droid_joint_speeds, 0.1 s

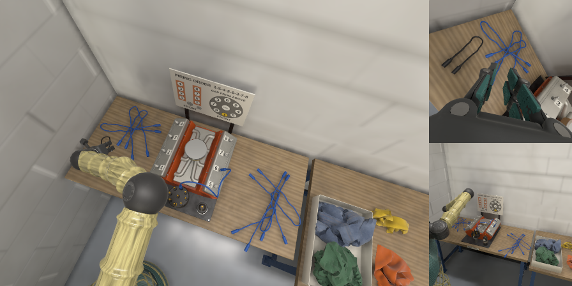R joints 109 24 46 98 60 48 72, 886 -99 255, 58 -6 -81, 26 -93 25, 24. Torso joints 817. Base. Camera 420 -549 1303, 39 -9 -91, -9 -99 6

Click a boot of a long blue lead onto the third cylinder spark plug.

[-0.18, 0.05, 0.02, -0.59, 1.13, -0.18, -1.14, 0.79, 0.000, 0.000, 0.000, 0.00]
